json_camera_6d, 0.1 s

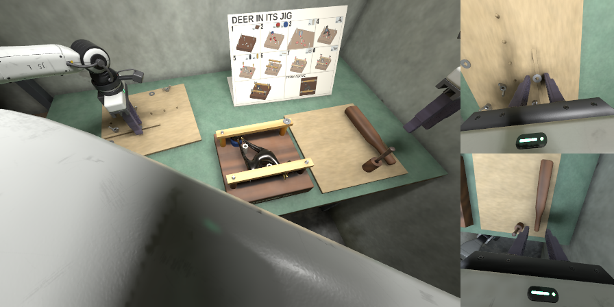R 506 -76 486, 0 51 86, 98 -19 11, 44. L -334 -98 656, 0 51 86, 33 81 -48, 38. Base. Head 25 59. Camera 542, 0 -51 -86
{"right": {"position": [0.506, -0.076, 0.486], "rotation": [-0.222, -0.835, 0.503, 0.975, -0.192, 0.112], "gripper": 0.044}, "left": {"position": [-0.334, -0.098, 0.656], "rotation": [0.945, -0.278, 0.169, 0.326, 0.812, -0.485], "gripper": 0.038}, "base": [0.000, 0.000, 0.000], "head": [0.436, 1.034]}

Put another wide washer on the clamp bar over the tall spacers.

{"right": {"position": [0.506, -0.076, 0.486], "rotation": [-0.222, -0.835, 0.503, 0.975, -0.192, 0.112], "gripper": 0.044}, "left": {"position": [-0.333, -0.099, 0.657], "rotation": [0.946, -0.278, 0.169, 0.325, 0.812, -0.485], "gripper": 0.000}, "base": [0.000, 0.000, 0.000], "head": [0.436, 1.034]}
